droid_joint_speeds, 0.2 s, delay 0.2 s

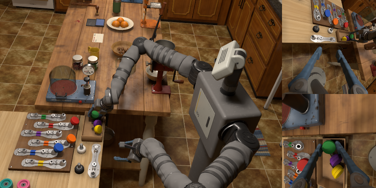R joints 96 51 -123 107 81 -88 9, 559 -386 -8, 31 -40 -86, -94 3 -35, 46. L joints 103 42 -116 129 -141 41 78, 484 10 122, 40 -58 -70, -45 -80 40, 53. Camera 712 994 1346, -22 -73 -65, -97 21 9

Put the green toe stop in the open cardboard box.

[0.00, -0.02, -0.01, 0.00, 0.00, -0.02, 0.02, 0.51, 0.00, 0.00, 0.00, 0.00, 0.00, 0.00, 0.00, 0.57]
